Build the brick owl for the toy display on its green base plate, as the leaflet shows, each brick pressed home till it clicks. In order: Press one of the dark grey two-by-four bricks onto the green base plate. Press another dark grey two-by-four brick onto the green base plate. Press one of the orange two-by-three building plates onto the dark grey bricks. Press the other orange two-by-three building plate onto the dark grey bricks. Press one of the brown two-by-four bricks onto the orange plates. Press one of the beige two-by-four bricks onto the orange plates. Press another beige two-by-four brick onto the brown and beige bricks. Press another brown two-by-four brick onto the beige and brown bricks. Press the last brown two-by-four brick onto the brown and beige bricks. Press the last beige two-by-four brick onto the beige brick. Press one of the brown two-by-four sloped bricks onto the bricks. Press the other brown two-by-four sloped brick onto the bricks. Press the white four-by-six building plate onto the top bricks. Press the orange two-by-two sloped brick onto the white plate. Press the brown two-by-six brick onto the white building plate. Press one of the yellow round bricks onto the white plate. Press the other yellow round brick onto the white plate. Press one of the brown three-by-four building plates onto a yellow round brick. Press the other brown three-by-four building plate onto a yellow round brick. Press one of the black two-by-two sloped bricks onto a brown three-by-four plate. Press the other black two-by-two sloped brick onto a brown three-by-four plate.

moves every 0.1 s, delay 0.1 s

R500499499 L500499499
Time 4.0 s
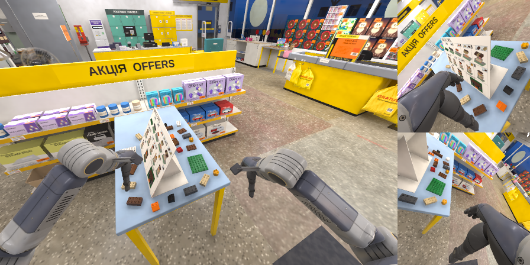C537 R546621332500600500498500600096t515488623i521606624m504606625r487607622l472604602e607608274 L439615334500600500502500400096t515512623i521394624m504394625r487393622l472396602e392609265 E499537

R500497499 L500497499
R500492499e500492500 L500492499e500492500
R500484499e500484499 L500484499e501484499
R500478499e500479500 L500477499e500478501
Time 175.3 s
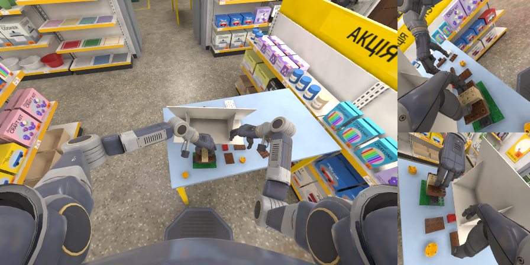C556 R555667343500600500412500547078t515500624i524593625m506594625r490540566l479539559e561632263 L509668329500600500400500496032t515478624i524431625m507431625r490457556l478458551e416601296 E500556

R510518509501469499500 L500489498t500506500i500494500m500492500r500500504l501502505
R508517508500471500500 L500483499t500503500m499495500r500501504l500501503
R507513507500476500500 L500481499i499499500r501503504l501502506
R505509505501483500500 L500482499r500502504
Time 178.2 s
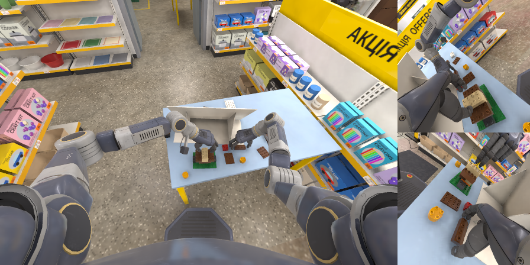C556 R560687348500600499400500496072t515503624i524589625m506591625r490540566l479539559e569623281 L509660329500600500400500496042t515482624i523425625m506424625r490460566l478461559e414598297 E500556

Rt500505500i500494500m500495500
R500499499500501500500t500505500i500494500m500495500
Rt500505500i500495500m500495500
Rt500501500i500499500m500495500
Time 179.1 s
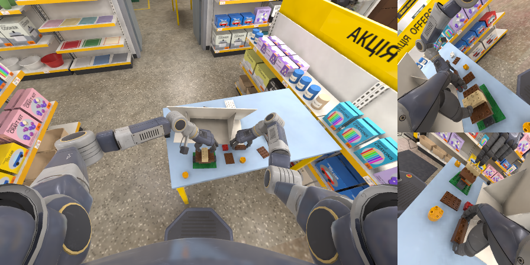C556 R560687348500600499400500497060t515508624i524583625m506584625r490540566l479539559e569623281 L509660329500600500400500496042t515482624i523425625m506424625r490460566l478461559e414598297 E500556

R490463495499509500500t501518498i499490499m500491498r500500497 L468498493500492500500e473498481
R481457491499518500500r500500497l501501498 L461497493501491500500e468499473
R474460488500526500500r500500497l500500498 L457497492500490500500e468499468
R469467486500532500500r500500497l500500498 L456498492500489500500e470497466
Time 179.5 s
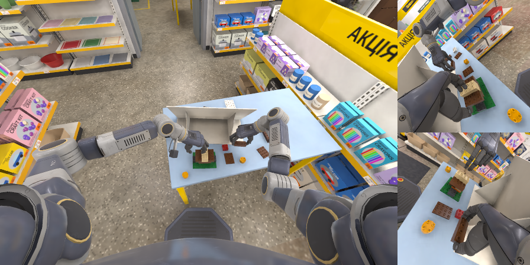C556 R555669346500600499401500516058t515509624i523583625m506583625r490540561l479540555e563629271 L493659326500600500401500483042t515482624i523425625m506424625r490460566l478461559e399597284 E500556

R467478485500534500500 L458498492500490500500e473496466
R467489485500535500500r500501497l500501498 L462498493500491500500e478496468
R468496486500535500500 L470499495500493500500
R468498486500534500500 L478499496500495501500
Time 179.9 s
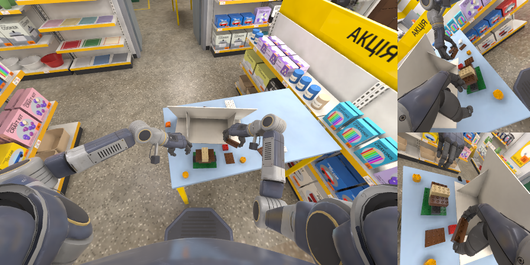C556 R541661340500600499423501563058t515509624i523583625m506583625r491541558l479540553e556635252 L476658324501600501405501469042t515482624i523425625m506424625r490460566l478461559e389596269 E500556

R468499486500534500500t500518498r499501499l500501499 L488499497499497501500
R468500486500534501500
R469500487500533501500
R472500488500530500500r500501499l500501499
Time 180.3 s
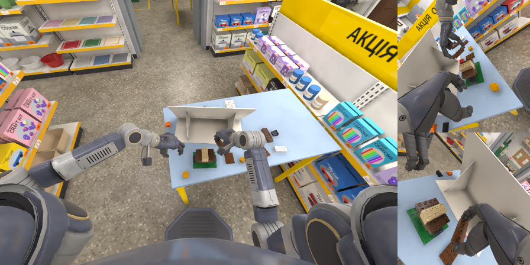C556 R526661334500600499464501593058t514509624i523583625m506583625r490542557l478541552e555635240 L471658323500600500406500465042t515482624i523425625m506424625r490460566l478461559e387595267 E500556

R478499490501524500500
R485499493501518500500
R493500496500510500500
hold
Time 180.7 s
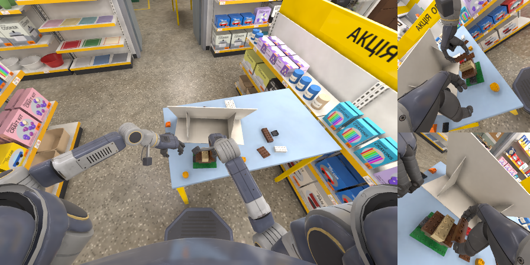C556 R517661330500600500496500600058t514509624i523583625m507583625r490542556l478542551e557635240 L471658323500600500406500465042t515482624i523425625m506424625r490460566l478461559e387595267 E500556

R501500499
hold
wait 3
R502500500
hold
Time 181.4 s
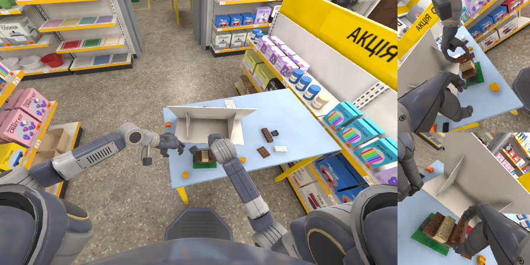C556 R517661330500600500497500600058t514509624i523583625m506583625r490542556l478542551e556635240 L471658323500600500406500465042t515482624i523425625m506424625r490460566l478461559e387595267 E500556

R501499499
hold
L501499499
hold
Rt502518499m499492499r500501499
hold
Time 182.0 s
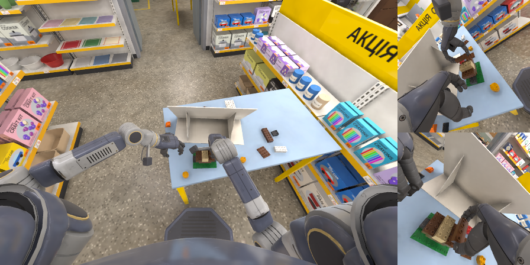C556 R517661330500600500497500600058t514509624i523583625m506583625r490542556l478542551e556635240 L471658323500600500406500465042t515482624i523425625m506424625r490460566l478461559e387595267 E500556

L501500499
hold
hold
hold
R500504498500499501500t502529495i500486498m500487497r500500501
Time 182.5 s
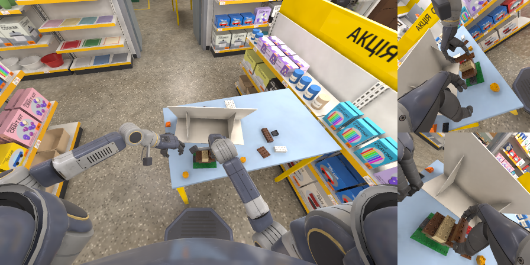C556 R517661330500600500497500600058t515509625i523583625m506583625r490543556l478542551e556635240 L471658323500600500406500465042t515482624i523425625m506424625r490460566l478461559e387595267 E500556

R499508497501498501500t503538491i499481497m500482496
R499511497t503539491
R499512498t503539490i499479497m500481495
R498510499r500500499
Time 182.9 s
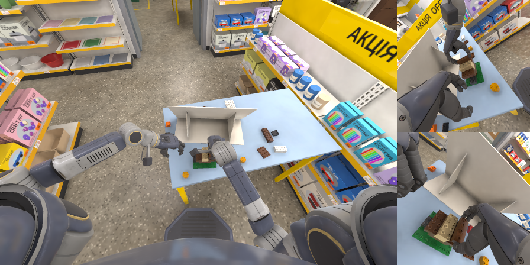C556 R517666330499600500495500600057t515510625i524583625m506583625r490543556l478542551e557635238 L471658323500600500406500465042t515482624i523425625m506424625r490460566l478461559e387595267 E500556

R498508499
R499506499
R500504499
R500502498
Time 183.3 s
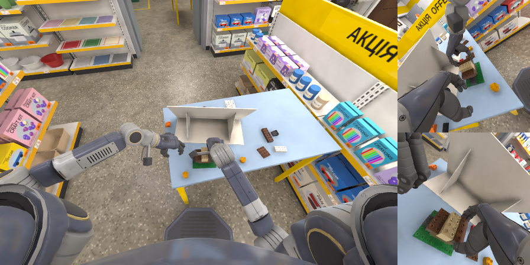C556 R516668330499600501495499600057t515510624i525582625m507583625r490543556l478542551e557635237 L471658323500600500406500465042t515482624i523425625m506424625r490460566l478461559e387595267 E500556

hold
R501501499
R501501501
R501503500
R501505498499500499500
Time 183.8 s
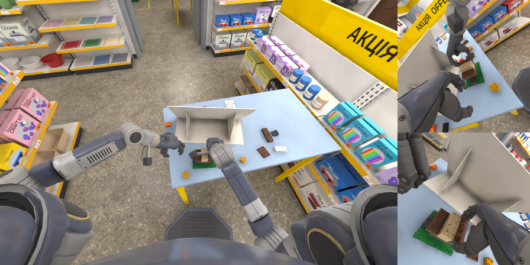C556 R516669330499600500495500600057t515510624i525582625m507583625r490543556l478542551e557635238 L471658323500600500406500465042t515482624i523425625m506424625r490460566l478461559e387595267 E500556

R501508497
R501512496499500499500
R501515495498500499500
R502517495
